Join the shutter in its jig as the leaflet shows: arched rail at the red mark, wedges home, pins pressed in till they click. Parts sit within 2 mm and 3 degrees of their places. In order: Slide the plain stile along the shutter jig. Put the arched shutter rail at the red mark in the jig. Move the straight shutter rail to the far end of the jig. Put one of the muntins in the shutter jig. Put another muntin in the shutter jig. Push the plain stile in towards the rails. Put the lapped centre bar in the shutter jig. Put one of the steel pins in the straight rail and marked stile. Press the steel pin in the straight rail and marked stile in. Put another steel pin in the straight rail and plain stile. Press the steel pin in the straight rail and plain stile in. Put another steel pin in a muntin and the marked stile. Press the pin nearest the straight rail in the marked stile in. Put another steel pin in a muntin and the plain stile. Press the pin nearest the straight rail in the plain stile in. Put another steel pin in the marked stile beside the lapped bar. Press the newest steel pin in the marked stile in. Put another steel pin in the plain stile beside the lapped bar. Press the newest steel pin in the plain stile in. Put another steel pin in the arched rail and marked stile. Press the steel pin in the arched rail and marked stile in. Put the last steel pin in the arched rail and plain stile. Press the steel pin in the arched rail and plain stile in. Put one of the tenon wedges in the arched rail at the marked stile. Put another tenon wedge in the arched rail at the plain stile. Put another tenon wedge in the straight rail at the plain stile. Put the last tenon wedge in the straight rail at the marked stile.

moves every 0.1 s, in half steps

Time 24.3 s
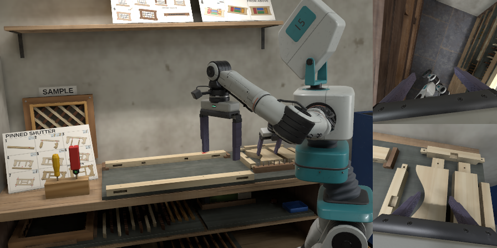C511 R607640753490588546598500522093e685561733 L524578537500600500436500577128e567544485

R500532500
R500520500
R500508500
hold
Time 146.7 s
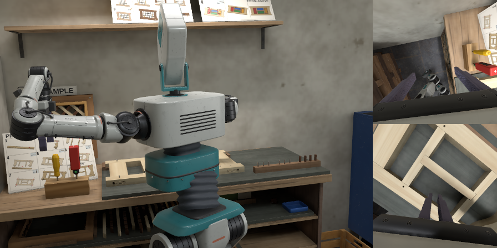C511 R477630703493600502575503567017e555563713 L365578591500600500483500599128e377544524

R623502545501488502500
R624500540501486502500
R625500536502486500500
R627500530502486500500
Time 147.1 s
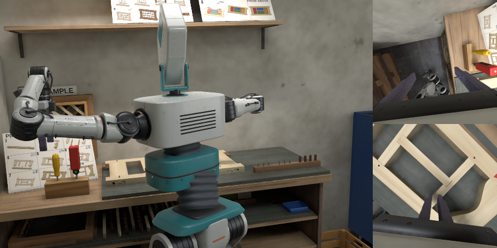C511 R504630712491600503567504574017e585560700 L365578591500600500483500599128e377544524

R626500525501486502500
R629500520501486502500e588480397
R630500514502486500500e577484393
R629498510504486501500e561486391
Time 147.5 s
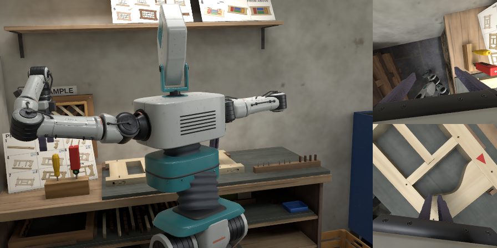C511 R532630717488599503559504581017e605555677 L365578591500600500483500599128e377544524

R629498504503486503500e548486390
R630500498501486502500e537488394
R629500493502486500500e528492400
R630500488502486500500e518494408
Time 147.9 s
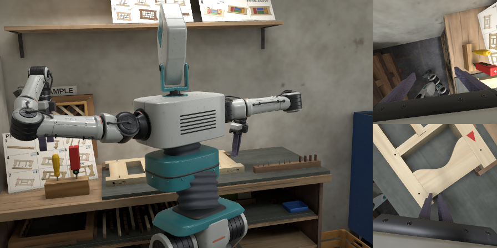C511 R561629717485599504550504586017e614553653 L365578591500600500483500598128e377544524

R629500483504488501500e510498414
R628500481504488501500e504502429
R628500481502486500500e501502443
R628502481502486500500e499506459
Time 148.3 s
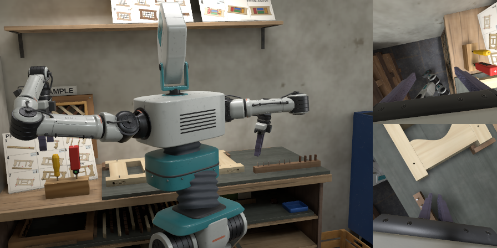C511 R590629713483598505542502591017e615553636 L365578591500600500483500599128e377544524

R625500482504486501500
R615500484504488501500
R603502483502490500500
R583500489502492500500
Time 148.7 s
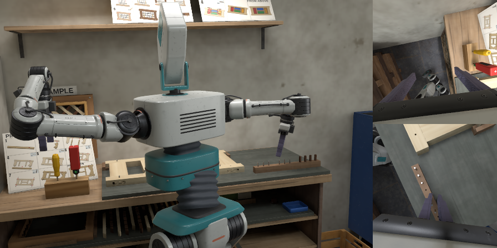C511 R615630709480598506533501594017e615554631 L365578591500600500483500599128e377544524

R563502492502492499500
R542504496e501508506
R525504498500498498500e501512504
R511500498e501504504
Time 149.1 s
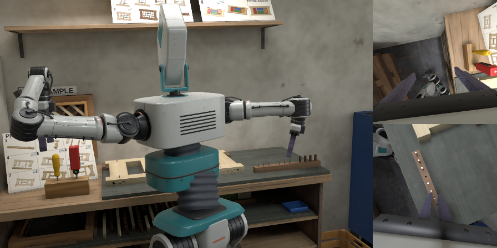C511 R625630707480598506530500596017e615557632 L365578591500600500483500598128e377544524

hold
hold
R500500500500500500500
hold
